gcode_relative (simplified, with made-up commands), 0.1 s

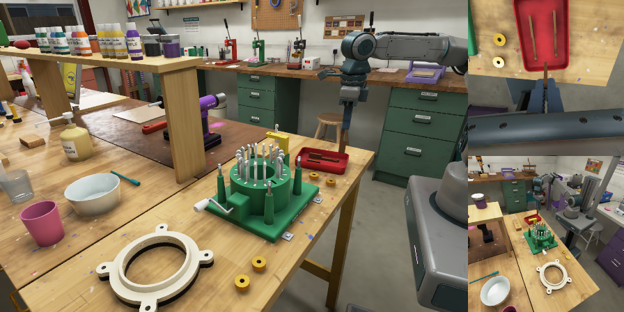R 349 -215 1010, 0 0 -100, -5 -100 -1, 4. Camera 316 643 1312, 39 -80 -44, -91 -42 -4

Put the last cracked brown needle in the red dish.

G91 G1 X0.0 Y0.0 Z0.0 A0.0 B0.0 C0.0 S0.0
